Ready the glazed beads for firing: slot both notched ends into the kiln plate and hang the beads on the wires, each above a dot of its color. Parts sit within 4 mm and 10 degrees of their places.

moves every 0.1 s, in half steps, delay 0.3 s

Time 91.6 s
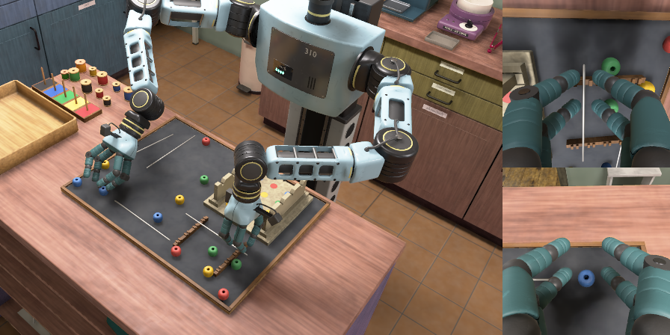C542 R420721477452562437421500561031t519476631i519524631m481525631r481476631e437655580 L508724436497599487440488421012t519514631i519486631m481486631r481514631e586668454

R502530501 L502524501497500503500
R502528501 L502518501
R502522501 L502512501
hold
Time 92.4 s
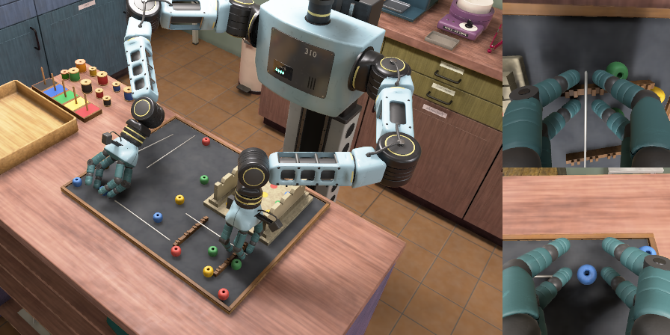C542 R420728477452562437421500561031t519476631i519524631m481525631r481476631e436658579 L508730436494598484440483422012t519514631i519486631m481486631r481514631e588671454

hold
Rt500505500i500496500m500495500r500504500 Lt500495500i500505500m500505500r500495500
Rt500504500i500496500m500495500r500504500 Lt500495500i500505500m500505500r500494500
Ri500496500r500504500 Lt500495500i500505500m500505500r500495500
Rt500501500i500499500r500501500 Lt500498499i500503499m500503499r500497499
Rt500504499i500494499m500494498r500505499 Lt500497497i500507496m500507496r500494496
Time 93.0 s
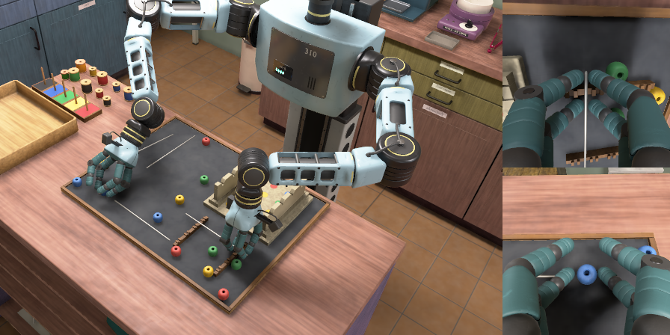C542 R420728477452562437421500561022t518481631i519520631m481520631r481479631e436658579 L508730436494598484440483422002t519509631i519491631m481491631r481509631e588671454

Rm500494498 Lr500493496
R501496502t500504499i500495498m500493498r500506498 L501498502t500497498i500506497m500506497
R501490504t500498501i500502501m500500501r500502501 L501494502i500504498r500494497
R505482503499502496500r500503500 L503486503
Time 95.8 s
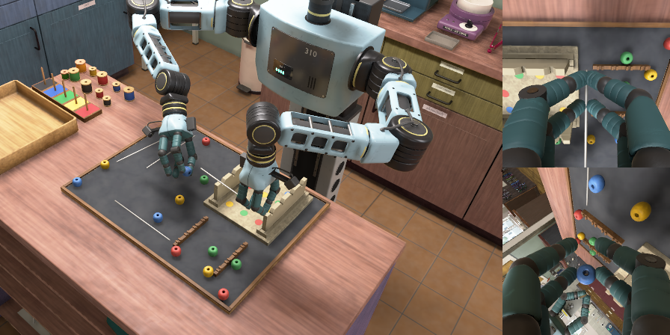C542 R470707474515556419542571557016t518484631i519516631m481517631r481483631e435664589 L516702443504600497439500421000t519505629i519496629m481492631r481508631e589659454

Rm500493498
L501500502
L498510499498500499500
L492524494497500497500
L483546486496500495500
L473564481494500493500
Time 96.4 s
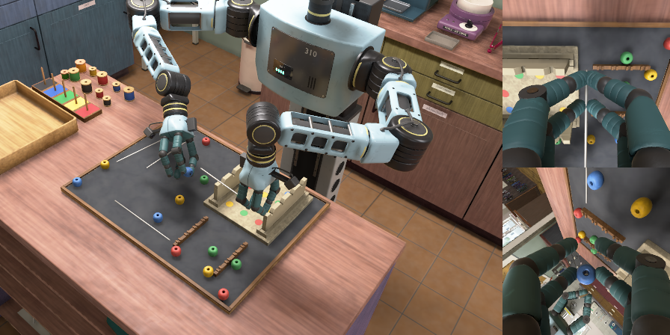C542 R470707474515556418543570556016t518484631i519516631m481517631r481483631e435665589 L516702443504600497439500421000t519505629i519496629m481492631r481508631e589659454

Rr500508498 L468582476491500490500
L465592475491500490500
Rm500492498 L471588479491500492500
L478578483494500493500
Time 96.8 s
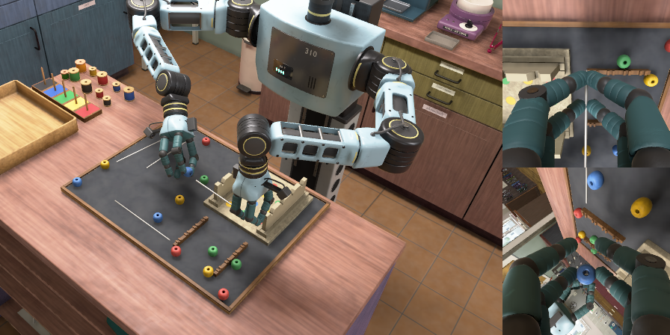C542 R470707474515556418543570556016t518484631i519516631m481517631r481483631e435665589 L512712440508599494439500421000t519505629i519496629m481492631r481508631e584663454

L489558491
Rm500492497 L496540495
L500524500
L501514502
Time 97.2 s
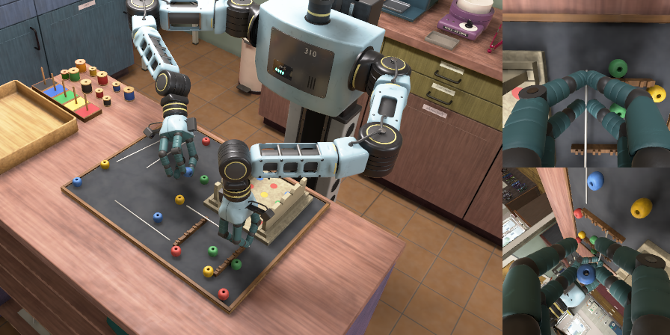C542 R470707474515556418543570556016t518484631i519516631m481517632r481483631e435665589 L508726437513599491439501420000t519505629i519496629m481492631r481508631e576668456

Rm500492497r500508497
hold
hold
Rm500491497r500509497 Lt500499500
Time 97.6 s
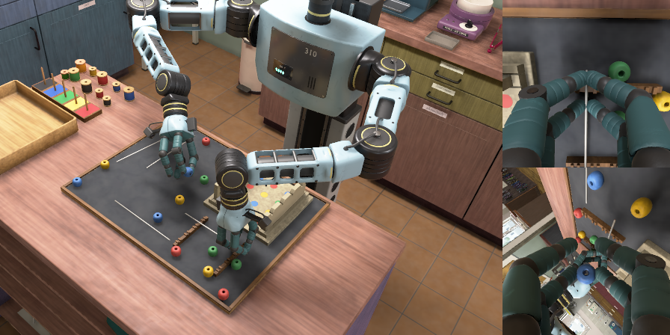C542 R470707474515556418543570556016t518484631i519516631m481517631r481483631e435665589 L508729436513599490439500420000t519505629i519496629m481492631r481508631e576669457

L502498501500502500500t500501500i500499500m500503498r500497498
Lt500505501i500494501m500498499r500502499
Lt500508501i500491502m500494500r500506500
L502492501t500507501i500492502
L502486501499498502500m500495501
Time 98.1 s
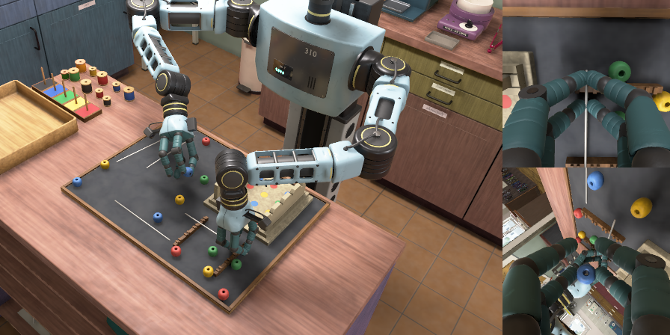C542 R470707474515556418543570556016t518484631i519516631m481517631r481483631e435665589 L508729436513599490439500421000t519506629i519495629m481492631r481508631e576669457

L502476501499498504500m500498500
L502470501498500507500m500499500
L504470501500500513500i500499500
L504476501499500517500
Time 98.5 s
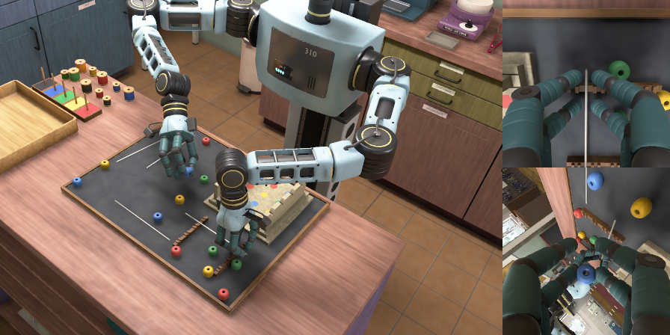C542 R470707474515556418543570556016t518484631i519516631m481517631r481483631e435665589 L508728436513599490439500421010t519513631i519488631m481487631r481513631e576669456

L506488500498500521500
Rm500490497 L504496501497502520500
Rr500510497 L504500501500502513500
Rr500510496 L502500501500500506500
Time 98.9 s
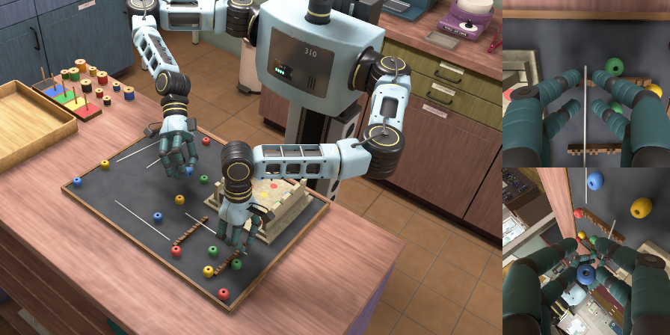C542 R470707474515556418543570556016t518484631i519516631m481517631r481483631e435665589 L508723436506599489439495421011t519514631i519486631m481486631r481514631e582667455

hold
hold
hold
L502504501
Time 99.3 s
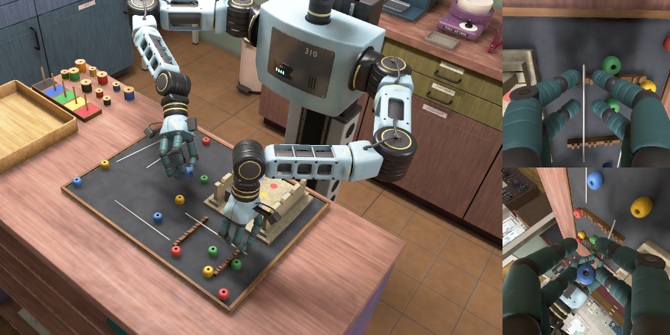C542 R470707474515556418543570556016t518484631i519516631m481517631r481483631e435665589 L508723436498599488439490421011t519514631i519486631m481486631r481514631e585668454

L503510503
L501518504
L501524504
Rm500489496 L501526502
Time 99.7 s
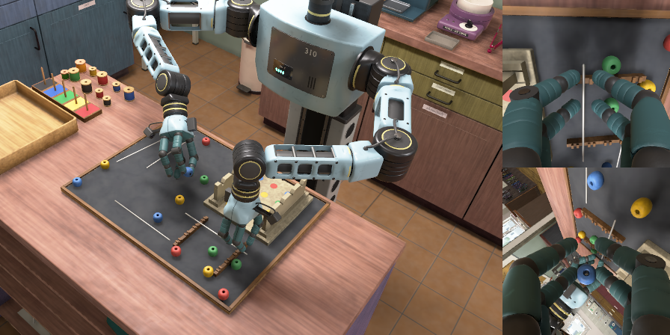C542 R470707474515556418543570556016t518484631i519516631m481517631r481483631e435665589 L508724436498599488440490421011t519514631i519486631m481486631r481514631e585668454

L501524502
L502518501
Rr500510497 L502512501
hold
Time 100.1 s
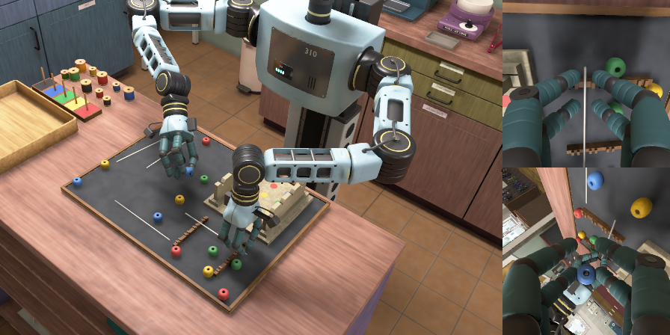C542 R470707474515556418543570556016t518484631i519516631m481517631r481483631e435665589 L508728436498599488440490421011t519514631i519486631m481486631r481514631e585670454

hold
hold
Lt500496500i500505500m500505500r500495500
Rm500489496
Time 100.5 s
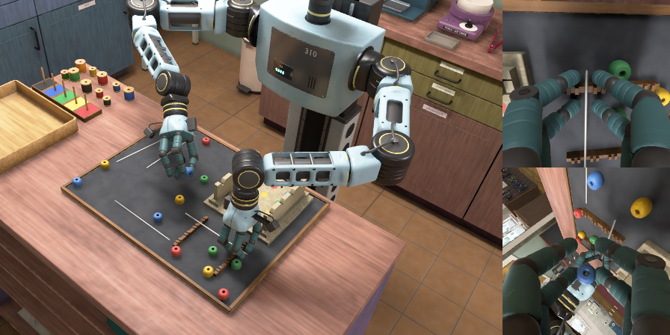C542 R470707474515556418543570556016t518484631i519516631m481517631r481483631e435665589 L508730436498599488440490421011t519514631i519486631m481486631r481514631e585670454

Lt500496500i500505500r500495500
Rr500511496 Lt500496500i500505500m500505500r500495500
Lt500496500i500505500m500505500r500495500
Lt500496500i500502500m500502500r500499500
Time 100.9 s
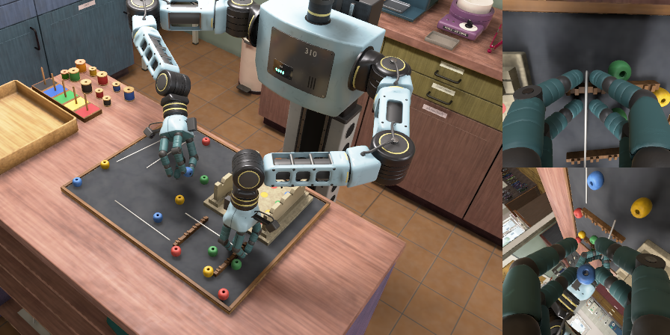C542 R470707474515556418543570556016t518484631i519516631m481517631r481483631e435665589 L508730436498599488440490421004t519510631i519490631m481490631r481510631e585670454

Lt500498499i500504498m500504498r500495498
L502500501500502500500t500497498i500507496m500506496r500493496
Rr500512496 Lm500506497
L501496502i500506497r500494497
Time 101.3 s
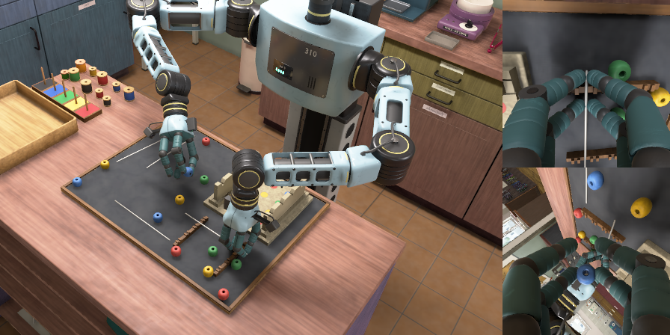C542 R470707474515556418543570556016t518484631i519516631m481517631r481483631e435665589 L508730436498599488440490421000t519508631i519492632m481492632r481508632e585670454

L501492502i500505498
L503482503
L506474505i500502499
L510460507502500499500i500502499
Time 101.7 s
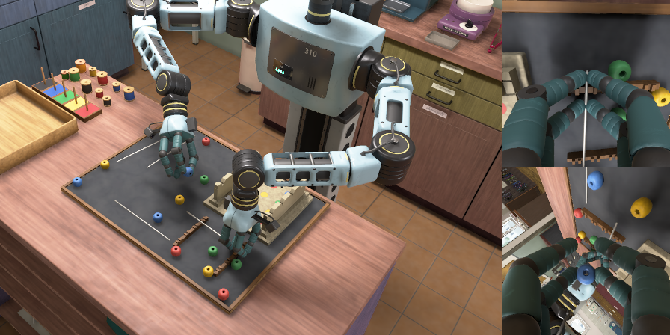C542 R470707474515556418543570556016t518484631i519516631m481517631r481483631e435665589 L508730436498599488439490422000t519507630i519495630m481492631r481507631e585670454

L514448511503500497500
L519436515507498496500
L523428520507500496500
L526422524508500493500
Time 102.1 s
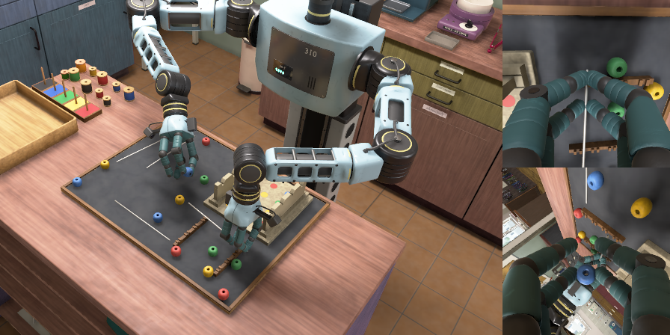C542 R470707474515556418543570556016t518484631i519516631m481517631r481483631e435665589 L509724437498599489439490421000t519506630i519496629m481492631r481507631e586668454

L528422523508500493500
Rm500488496 L525428522507500494500
L522438519507500494500
L517454514
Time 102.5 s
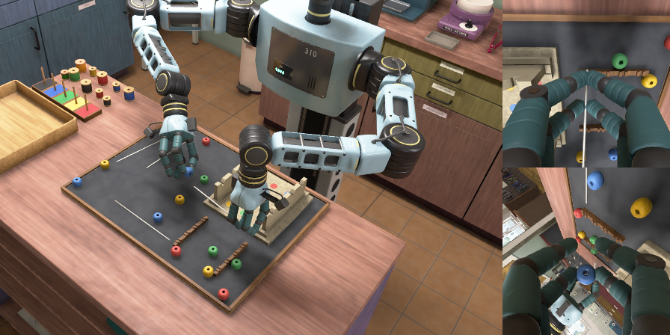C542 R470707474515556418543570556016t518484631i519516631m481517631r481483631e435665589 L513712441501600493439495421000t519506630i519496629m481492631r481507631e588663454

Rr500513496 L514466511
hold
L505490503502500499500
L502496501
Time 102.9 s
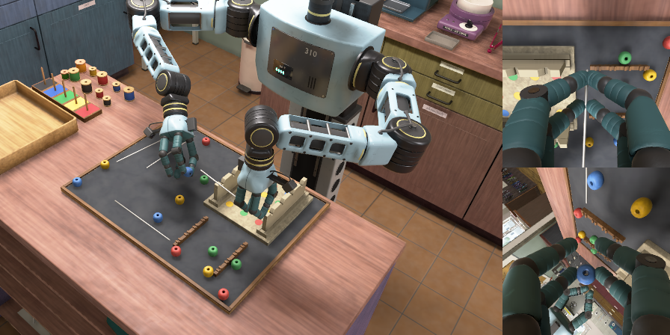C542 R470707474515556418543570556016t518484631i519516631m481517631r481483631e435665589 L516703443504600496439499421000t519506630i519496629m481492631r481507631e589660454

hold
hold
L498510499499498498500
L492524494497498497500
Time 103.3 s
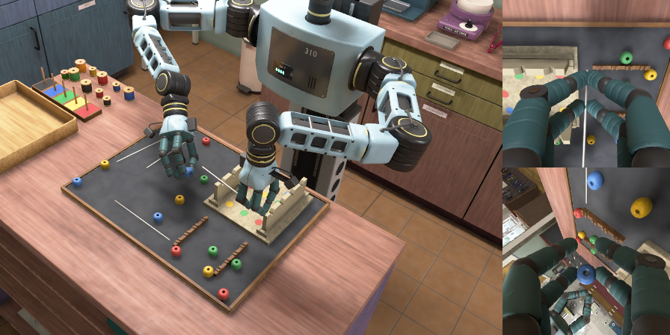C542 R470707474515556418543570556016t518484631i519516631m481517631r481483631e435665589 L516702443504600497439500421000t519506630i519496629m481492631r481507631e589660454

L481546487496498495500
L473566481494498493500
Rr500513495 L468584476493498492500
L467592474491498490500
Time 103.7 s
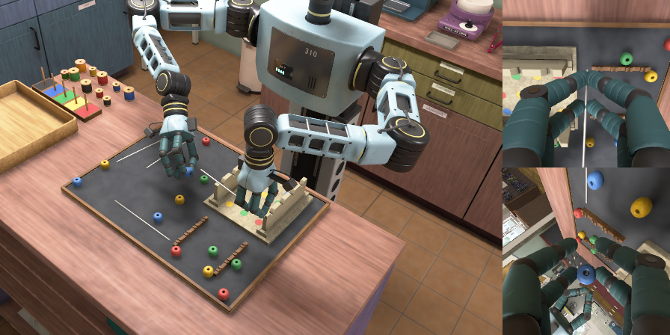C542 R470707474515556418543570556016t518484631i519516631m481517631r481483631e435665589 L515705442506600496440500420000t519506630i519496629m481492631r481507631e587661454

L472590477491498492500
L478578483492498494500
L487560491
Rm500487495 L495542497
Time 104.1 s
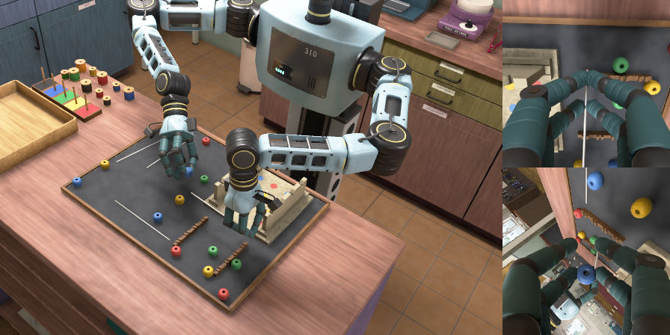C542 R470707474515556418543570556016t518484631i519516631m481517631r481484631e435665589 L509720438512599493441501419000t519506630i519496629m481492631r481507631e579666455

L500524500
L502512499
L502506501
L502502501
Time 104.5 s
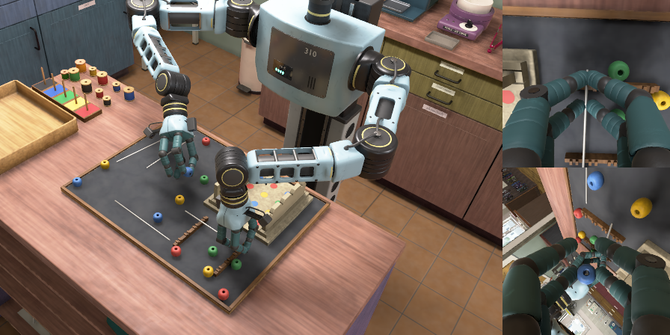C542 R470707474515556418543570556016t518484631i519516631m481517631r481484631e435665589 L508728436513599491441500419000t519506630i519496629m481492631r481507631e576669457

hold
hold
Rr500512494 L502498501500502500500
Lt500502500i500499500m500503498r500497498
Rm500486495 Lt500505501i500494501m500498500r500503500
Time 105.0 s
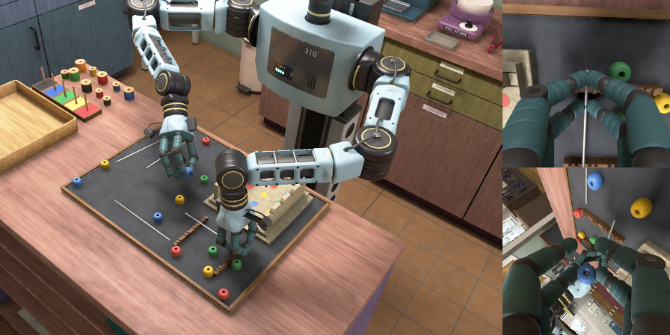C542 R470707474515556418543570556016t518484631i519516631m481517631r481484631e435665589 L508729436513599490441500419000t519506630i519496629m481492631r481507631e576670457

Lt500508501i500490502m500495500r500506500
L501492502t500506501m500494500r500506500
Rr500513496 L501486502i500494501
L502476501501500502500m500498500
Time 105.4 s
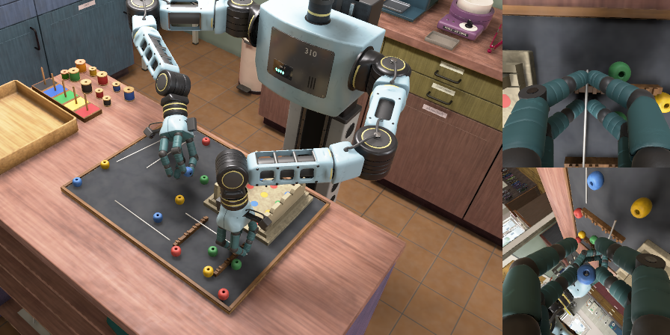C542 R470707474515556418543570556016t518484631i519516631m481517631r481483630e435665589 L508729436513599490440500420000t519509630i519494630m481491631r481509631e576670457

L502470501500500506500e513482496
L504470501498502513500
L506474500497502520500
L507486502498504521500
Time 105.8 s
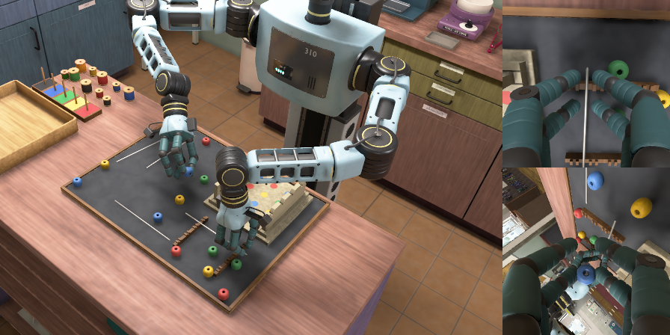C542 R470707474515556418543570556016t518484631i519516631m481516631r481483631e435665589 L508727436513599490440500420011t519514631i519486631m481486631r481514631e576669456

L506494500497504520500
L504500501500502513500
hold
L501500502501500502500
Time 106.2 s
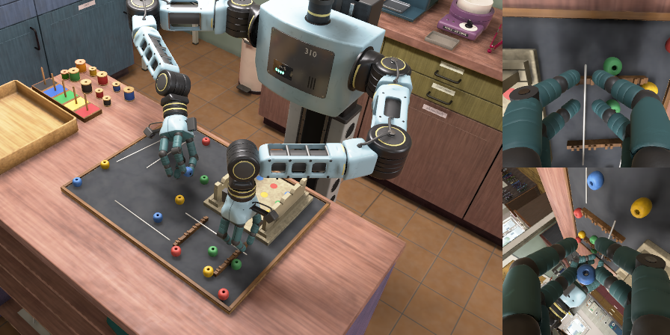C542 R470707474515556418543570556016t518484631i519516631m481516631r481483631e435665589 L508723436502599489440492421012t519514631i519486631m481486631r481514631e582667455

hold
hold
Rr500514496
L502502501499500502500
